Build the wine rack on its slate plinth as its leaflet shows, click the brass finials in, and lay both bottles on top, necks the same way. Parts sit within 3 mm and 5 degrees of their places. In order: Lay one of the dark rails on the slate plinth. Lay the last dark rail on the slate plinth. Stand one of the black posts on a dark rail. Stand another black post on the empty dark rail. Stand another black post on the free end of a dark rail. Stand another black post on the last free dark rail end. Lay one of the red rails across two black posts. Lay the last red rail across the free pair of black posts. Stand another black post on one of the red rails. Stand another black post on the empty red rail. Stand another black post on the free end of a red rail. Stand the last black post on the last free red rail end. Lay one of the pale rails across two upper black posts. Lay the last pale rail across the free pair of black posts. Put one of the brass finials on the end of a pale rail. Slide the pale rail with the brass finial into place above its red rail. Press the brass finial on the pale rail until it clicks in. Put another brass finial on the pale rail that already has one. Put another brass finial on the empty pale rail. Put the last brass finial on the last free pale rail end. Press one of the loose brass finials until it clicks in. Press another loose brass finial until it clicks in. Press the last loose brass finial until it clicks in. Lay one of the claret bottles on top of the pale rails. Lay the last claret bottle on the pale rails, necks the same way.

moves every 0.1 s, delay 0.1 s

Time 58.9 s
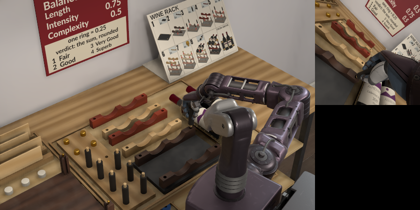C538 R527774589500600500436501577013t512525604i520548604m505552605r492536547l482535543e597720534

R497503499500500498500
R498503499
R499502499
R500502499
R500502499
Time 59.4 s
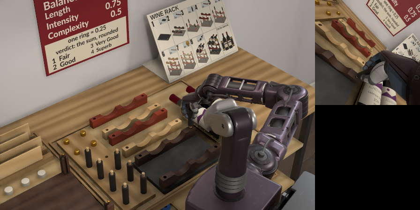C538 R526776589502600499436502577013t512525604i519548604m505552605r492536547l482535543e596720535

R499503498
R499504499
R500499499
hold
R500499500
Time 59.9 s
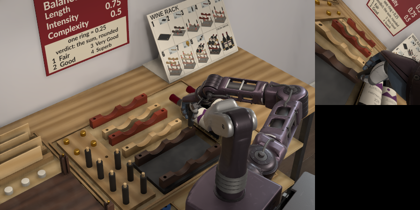C538 R526776589502600499436502577013t512525604i519548604m505552605r492536547l482535543e596720535

hold
hold
hold
hold
R499498498
R499497498500500499500
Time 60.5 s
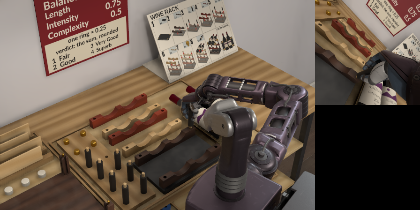C538 R526776589502600499436502577013t512525604i519548604m505552605r492536547l482535543e596720535

R499497498500500498500
R498499498
hold
R499502499
hold
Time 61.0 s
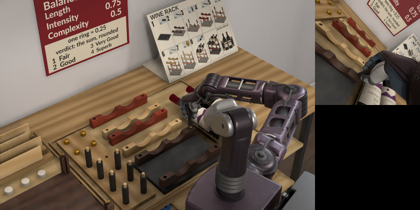C538 R526775589504600499436503577013t512525604i519548604m505552605r492536547l482535543e595720535

R500502499
R500502499
R500503499
R499504499
R499505499
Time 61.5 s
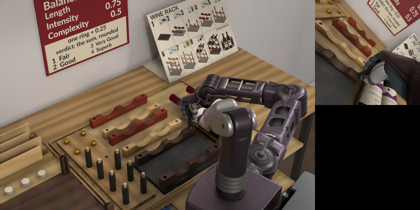C538 R526777589504600499436503577013t512525604i519548604m505552605r492536547l482535543e595720536

R499506499
R500505499
R500503499
Ri500499500
hold
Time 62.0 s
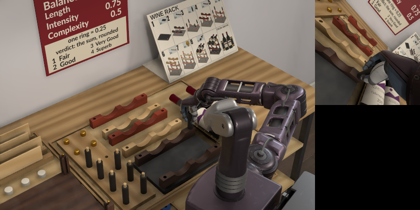C538 R526779589504600499436503577013t512525604i519548604m505552605r492536547l482535543e594720536

hold
R499499499t499508498m500494498
Rt500501500i500499500m500499500
R499499499500499499500t500498500i500502500m500502500
R500498499t500496500i500504500m500504500
R500492499t500493500i500511500m500508500r500499501l500500501
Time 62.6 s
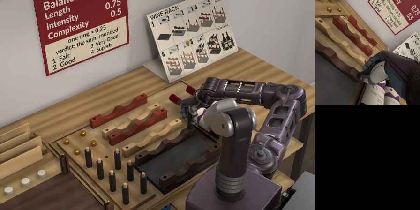C538 R526779589504600499435503576016t512523605i520549605m505554605r492536547l482535543e594720536

R500483499t500492500i500511501m500508500r500498503l501498502
R499471499t501496500r500499505l500499503
R499463498i500504500m501502500l501498504
R497462496i500502500r500500502l500499505
R494469493500499500500r500500503
